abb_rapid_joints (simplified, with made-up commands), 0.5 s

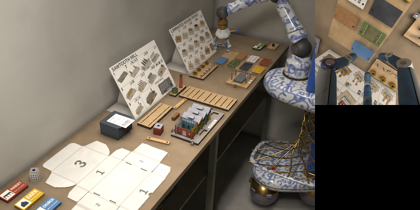R joints 30 37 57 96 -44 75 -51, 523 20 112, -1 -23 -97, 0 97 -23, 59, tips 0 -37 147, 33 19 147, -33 19 147. Torso joints 515. Base. Camera -368 2270 1180, 44 -72 -53, -86 -52 -1
MoveAbsJ [30.4,36.7,56.8,95.7,-43.8,74.6,-51.0], v10, fine, tool0;
g_MoveTo 59.2;
Set_thumb [0.0,-37.3,146.5];
Set_index [32.7,19.0,146.6];
Set_middle [-32.5,19.0,146.7];
Set_torso [514.8];
Set_base [0.0,0.0,0.0];

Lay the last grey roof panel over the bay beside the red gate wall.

MoveAbsJ [30.3,36.7,56.8,95.7,-43.8,74.6,-51.0], v200, fine, tool0;
Set_thumb [0.0,-36.8,146.2];
Set_index [32.5,19.2,146.6];
Set_middle [-32.6,19.4,146.6];
Set_base [2.4,-76.3,0.0];
